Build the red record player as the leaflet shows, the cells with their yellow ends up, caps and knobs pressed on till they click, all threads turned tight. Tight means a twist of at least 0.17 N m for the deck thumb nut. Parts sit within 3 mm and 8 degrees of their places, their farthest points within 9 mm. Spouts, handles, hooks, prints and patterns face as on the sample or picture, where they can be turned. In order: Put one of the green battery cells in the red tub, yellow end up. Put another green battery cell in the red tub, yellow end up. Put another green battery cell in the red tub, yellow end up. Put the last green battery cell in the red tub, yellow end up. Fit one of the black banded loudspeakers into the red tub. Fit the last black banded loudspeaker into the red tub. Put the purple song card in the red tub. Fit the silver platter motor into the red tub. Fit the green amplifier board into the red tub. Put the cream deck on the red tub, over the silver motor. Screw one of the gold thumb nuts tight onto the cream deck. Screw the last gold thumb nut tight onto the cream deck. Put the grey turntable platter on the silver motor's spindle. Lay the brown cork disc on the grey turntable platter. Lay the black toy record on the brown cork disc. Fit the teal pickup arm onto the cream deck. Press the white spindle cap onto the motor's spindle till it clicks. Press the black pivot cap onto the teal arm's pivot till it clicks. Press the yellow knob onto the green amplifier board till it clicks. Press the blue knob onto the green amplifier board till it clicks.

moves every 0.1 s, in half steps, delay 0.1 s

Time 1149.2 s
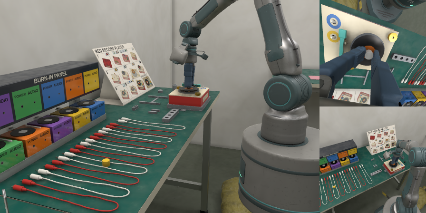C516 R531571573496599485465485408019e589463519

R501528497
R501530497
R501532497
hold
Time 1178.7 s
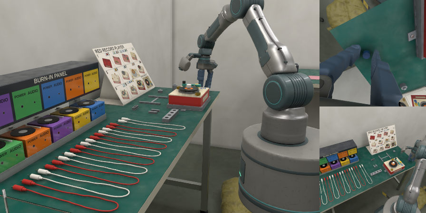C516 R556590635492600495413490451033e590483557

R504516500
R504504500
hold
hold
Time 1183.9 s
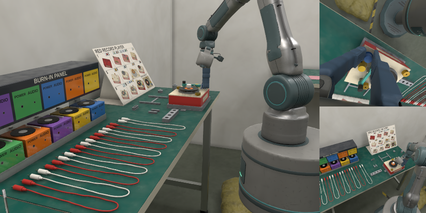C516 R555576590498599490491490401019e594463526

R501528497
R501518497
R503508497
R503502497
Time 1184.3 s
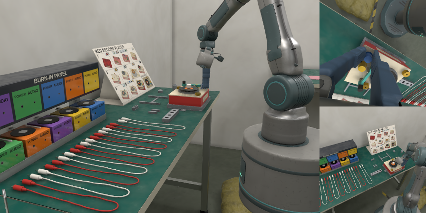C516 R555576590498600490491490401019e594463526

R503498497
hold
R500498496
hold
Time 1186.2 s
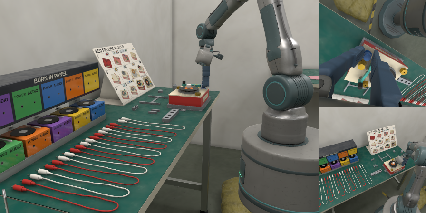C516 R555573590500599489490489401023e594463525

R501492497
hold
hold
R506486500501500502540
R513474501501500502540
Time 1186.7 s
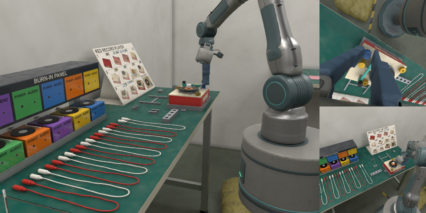C516 R555572590500599488490489401023e595463524

R525454503500500500540
R531438503500500500540
R539422506500500500540
R545416506500500500525
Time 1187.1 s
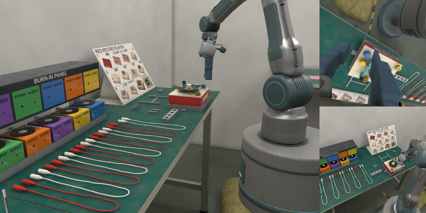C516 R559564591499599489491489401065e598461521

R543420506
R536432503
R525450503
R518468502
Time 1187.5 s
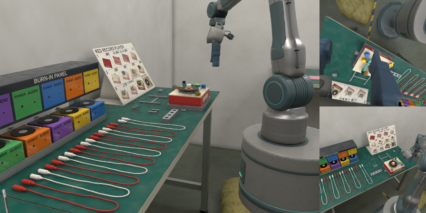C516 R567549592499599489491489401090e603459515

R510484498
hold
hold
hold
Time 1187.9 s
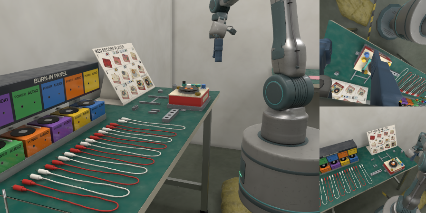C516 R569545592499599489491488401090e603459514

hold
hold
hold
hold
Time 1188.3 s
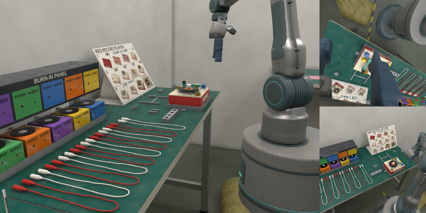C516 R569545592499599488491488401090e603459514

hold
hold
hold
hold
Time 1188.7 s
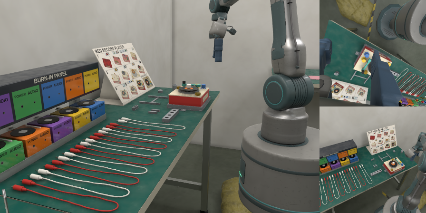C516 R569545592499599488491488401090e603459514

done
